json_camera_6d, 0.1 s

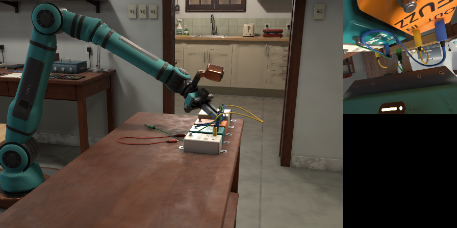R 169 7 1338, 64 63 -44, 67 -18 72, 13. Camera 452, 0 -96 -26
{"arm": {"position": [0.169, 0.007, 1.338], "rotation": [-0.371, 0.754, 0.542, 0.673, -0.184, 0.716], "gripper": 0.013}}

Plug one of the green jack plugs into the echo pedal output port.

{"arm": {"position": [0.169, 0.011, 1.340], "rotation": [-0.370, 0.753, 0.544, 0.672, -0.188, 0.717], "gripper": 0.000}}
